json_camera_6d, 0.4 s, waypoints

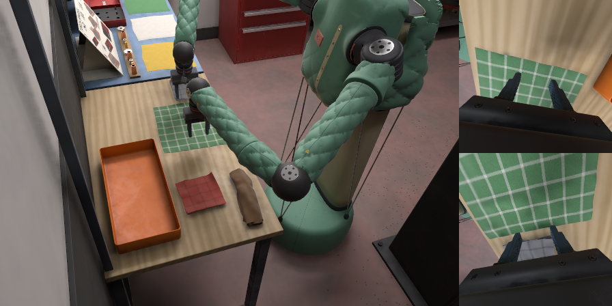R -194 -257 1755, -5 70 72, -96 17 -23, 58. L -123 -81 1590, -5 70 71, -96 16 -23, 58. Base. Camera 2011, 5 -69 -72
{"right": {"position": [-0.194, -0.257, 1.755], "rotation": [0.284, 0.696, -0.659, -0.957, 0.171, -0.232], "gripper": 0.058}, "left": {"position": [-0.123, -0.081, 1.590], "rotation": [0.275, 0.695, -0.665, -0.960, 0.160, -0.230], "gripper": 0.058}, "base": [0.000, 0.000, 0.000]}

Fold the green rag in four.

{"right": {"position": [-0.197, -0.254, 1.755], "rotation": [0.313, 0.697, -0.645, -0.948, 0.189, -0.256], "gripper": 0.058}, "left": {"position": [-0.119, -0.078, 1.590], "rotation": [0.300, 0.695, -0.653, -0.952, 0.176, -0.249], "gripper": 0.058}, "base": [0.000, 0.000, 0.000]}
